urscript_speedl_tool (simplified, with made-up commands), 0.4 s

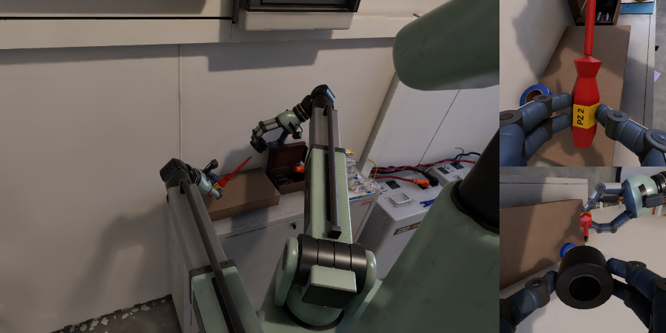R 115 635 933, -70 71 -12, -65 -69 -30, 45, tips 0 -31 145, 12 31 146, -12 31 146. L -23 769 846, 45 68 58, 60 24 -76, 21, tips 0 20 145, 12 -19 146, -12 -19 146. Camera 907, 7 62 78, 99 -12 0

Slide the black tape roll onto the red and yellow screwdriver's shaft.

right: speedl(in_tool([0.002, 0.003, 0.001, -0.01, 0.01, 0.01]), a=5)
right: rq_move(193)
right: set_thumb([0.000, 0.000, 0.000])
right: set_index([0.000, 0.000, 0.000])
right: set_middle([0.000, 0.000, 0.000])
left: speedl(in_tool([0.000, -0.001, 0.002, 0.01, 0.02, 0.00]), a=5)
left: rq_move(242)
left: set_thumb([0.000, 0.000, 0.000])
left: set_index([0.000, 0.000, 0.000])
left: set_middle([0.000, 0.000, 0.000])
